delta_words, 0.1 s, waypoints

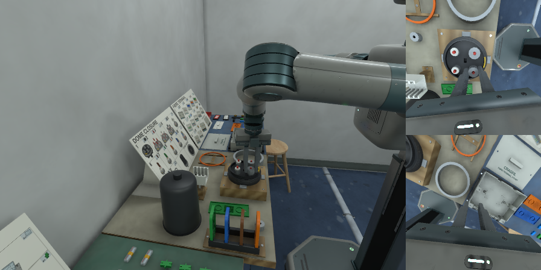R 251 433 1071, 0 100 0, -13 0 99, 30. L 175 497 741, 0 100 0, 100 0 -3, 29. Base. Camera 601, -2 41 91, 100 4 0

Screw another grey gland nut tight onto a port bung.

R right 0 tipaway 0 L right 0 close 11 B500500500
